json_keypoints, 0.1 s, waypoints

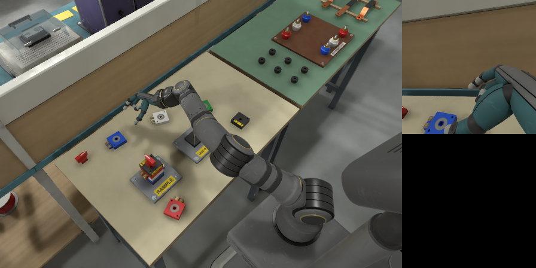R 669 187 110, 7 79 -61, 100 -9 0, 44, tips 13 0 104, 13 78 105, 5 36 63. Base. Camera 8 452 950, 43 -38 -82, -65 -76 1
{"arm": {"points": [660.6, 92.8, 183.2, 637.3, 190.2, 109.7, 701.2, 184.2, 109.5], "thumb": [13.0, 0.4, 104.3], "index": [13.1, 78.0, 104.9], "middle": [4.8, 36.4, 62.7]}, "base": [0.0, 0.0, 0.000]}

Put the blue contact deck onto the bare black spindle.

{"arm": {"points": [672.3, 114.2, 137.3, 643.4, 207.2, 60.2, 707.6, 205.0, 60.2], "thumb": [12.9, -0.6, 104.1], "index": [13.1, 78.1, 104.9], "middle": [4.8, 36.4, 62.8]}}
